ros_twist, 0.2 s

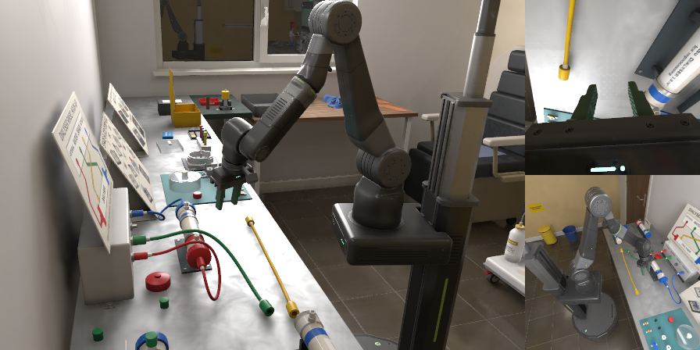R 512 30 123, 15 -23 -96, 79 62 -2, 44. Base. Camera 489 1223 663, -6 -93 -36, -100 5 3

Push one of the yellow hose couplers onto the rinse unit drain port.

twist: {linear: {x: -0.187, y: -0.142, z: -0.013}, angular: {x: -0.12, y: -0.11, z: -1.09}}
gripper: {position: 0.044}
cmd_vel: {linear: {x: 0.000, y: 0.000}, angular: {z: 0.00}}
